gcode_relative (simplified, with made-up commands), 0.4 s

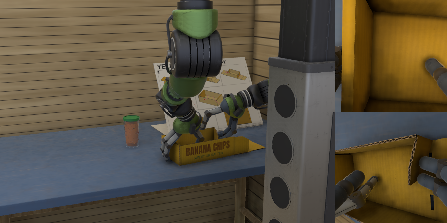R 471 -35 842, 30 54 -79, 6 -84 -55, 66, tips 0 -42 141, 12 41 143, -12 40 143. L 435 96 800, 34 4 -94, 7 -100 -2, 87, tips 0 53 145, 12 -51 147, -12 -52 147. Base. Camera -761 614 1263, 90 -36 -24, -37 -93 -1

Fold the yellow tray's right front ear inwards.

T1 G91 G1 X-42.4 Y-61.4 Z1.2 A0.0 B2.2 C1.4 S65.6
T1 M100 (index) 0.0 1.0 -0.3
T2 G91 G1 X0.0 Y0.0 Z0.0 A0.0 B0.0 C0.0 S88.7
T2 M100 (middle) 0.0 1.0 -0.5
